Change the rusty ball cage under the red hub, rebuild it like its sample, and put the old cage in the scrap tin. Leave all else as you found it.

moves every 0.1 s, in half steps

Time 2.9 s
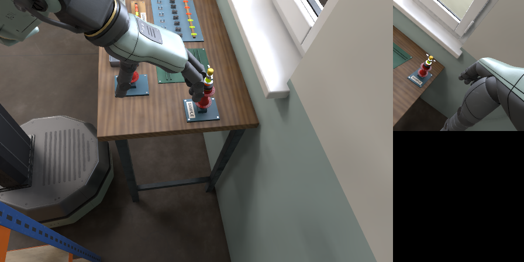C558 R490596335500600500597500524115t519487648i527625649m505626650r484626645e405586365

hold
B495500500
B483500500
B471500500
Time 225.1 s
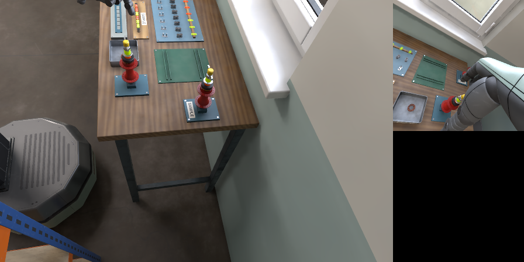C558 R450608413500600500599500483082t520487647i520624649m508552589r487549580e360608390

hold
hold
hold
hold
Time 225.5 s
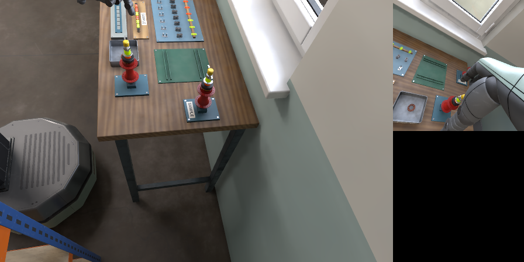C558 R450608413500600500599500483082t520487647i520624649m508552589r487549580e360608390

hold
hold
hold
hold
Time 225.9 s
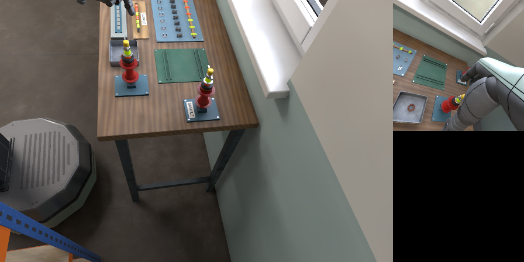C558 R450608413500600500599500483082t520487647i520624649m508552589r487549580e360608390

done
